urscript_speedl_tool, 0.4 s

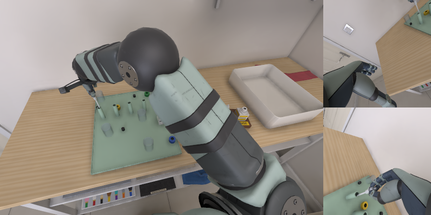R -283 425 452, 0 100 0, -55 0 83, 5, tips 12 29 104, 20 46 105, 5 47 104, -8 34 54. L -492 395 82, 0 100 0, 54 0 -84, 81, tips 13 10 103, 18 -89 104, 3 -89 105, -11 -90 102. Base. Head -33 48. Camera 599, 0 75 66, 100 0 0

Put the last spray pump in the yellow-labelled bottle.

speedl(in_tool([-0.075, -0.051, -0.102, 0.00, -0.01, 0.14]), a=5) # right
rq_move(255) # right
set_thumb([0.001, -0.007, 0.004]) # right
set_index([0.001, 0.002, 0.002]) # right
set_middle([0.000, 0.000, 0.000]) # right
set_ring([0.000, 0.000, -0.006]) # right
speedl(in_tool([0.000, 0.000, 0.000, 0.00, 0.00, 0.00]), a=5) # left
rq_move(0) # left
set_thumb([0.000, 0.000, 0.000]) # left
set_index([0.000, 0.000, 0.000]) # left
set_middle([0.000, 0.000, 0.000]) # left
set_ring([0.000, 0.000, 0.000]) # left
set_base([0.000, 0.000, 0.000])
set_head([0.00, 0.00])
